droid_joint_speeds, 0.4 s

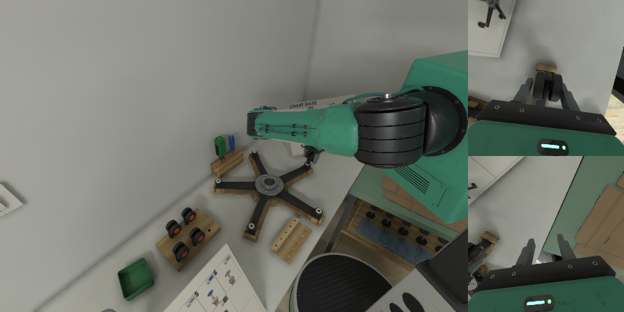R joints 73 48 -107 116 -115 69 102, 452 -208 167, 0 0 -100, -45 -89 0, 47. L joints 66 17 -102 85 67 -70 -2, 532 22 98, 0 1 -100, -97 -23 0, 55. Torso joints 807. Base. Camera -168 610 852, 74 -19 -65, -30 -95 -5

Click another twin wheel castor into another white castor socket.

[0.00, 0.00, 0.00, 0.00, 0.00, 0.00, 0.00, 0.57, 0.17, 0.09, 0.07, 0.24, 0.11, -0.16, 0.07, 0.50, 0.001, 0.000, 0.000, 0.000]
